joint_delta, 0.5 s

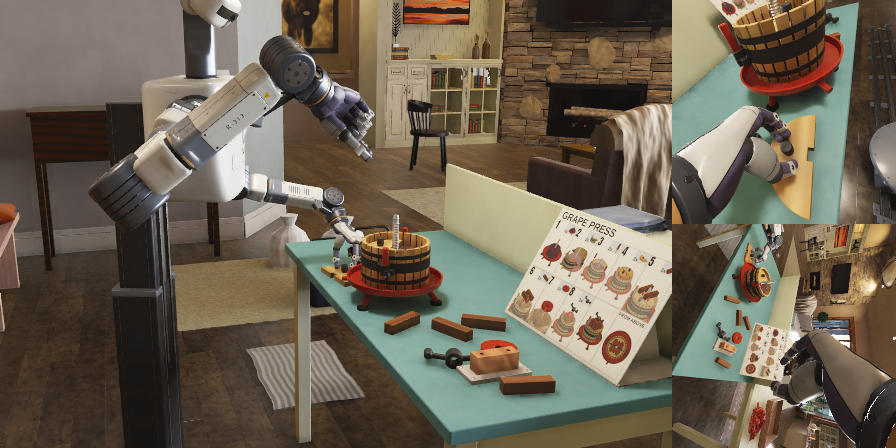R joints -22 77 59 111 120 -81 -83, 428 -420 527, 67 1 -74, 2 100 3, 16, tips 15 25 124, 16 69 125, 7 44 74, -10 40 66, -22 39 59. L joints -15 44 13 78 90 -69 -55, 367 451 36, -17 -30 -94, -87 50 -1, 36, tips 15 -21 124, 24 -72 125, 6 -72 125, -10 -40 66, -22 -39 60. Torso joints 819. Base. Camera 432 -1639 714, -4 97 -25, 100 4 0

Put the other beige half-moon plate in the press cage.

Rt500500500i500500500m500500500r500500500l500500500 L499500501501500501500487t500493500i500507500m500509500r500500500l501500499 B500500500
